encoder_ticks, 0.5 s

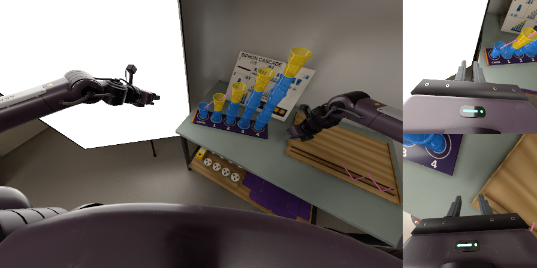R joints 91 67 -108 89 -62 -2 -82, 525 -401 853, 20 2 -98, 25 -97 3, 40. L joints 99 75 -105 113 -35 -14 -78, 598 263 1003, 71 -25 -66, -33 -94 0, 16. Torso joints 719. Base. Camera 127 6 1419, 56 5 -83, 9 -100 0
3088,2806,814,3060,1345,2021,1110,40,3171,2897,848,3334,1653,1884,1159,16,719,0,0,2048

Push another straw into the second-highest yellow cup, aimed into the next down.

3085,2786,806,3016,1322,2041,1089,40,3171,2910,856,3338,1635,1871,1175,16,719,0,0,2048
